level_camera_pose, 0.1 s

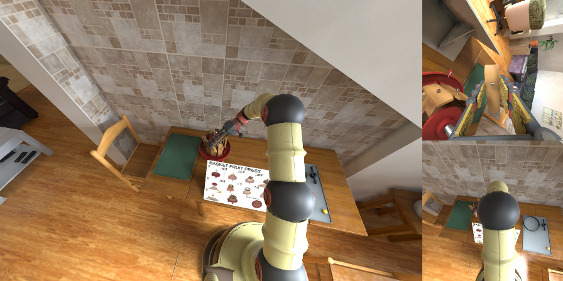R 13 722 528, -72 60 -36, -51 -80 -31, 35. Base. Camera 1749, 0 79 61, 100 0 0
R503680382428560464449420469035 B500500500

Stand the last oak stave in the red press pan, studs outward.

R514676382418550474447415506025
